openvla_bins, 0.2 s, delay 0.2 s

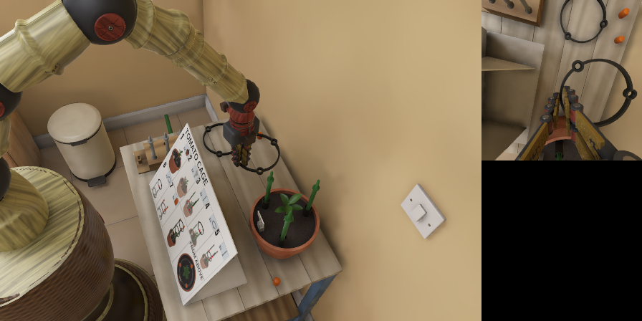R -4 -2 1188, -4 56 83, 81 -47 36, 7. Base. Camera 1838, 4 -57 -82

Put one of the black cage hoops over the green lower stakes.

132 114 93 127 134 135 0 128 128 128
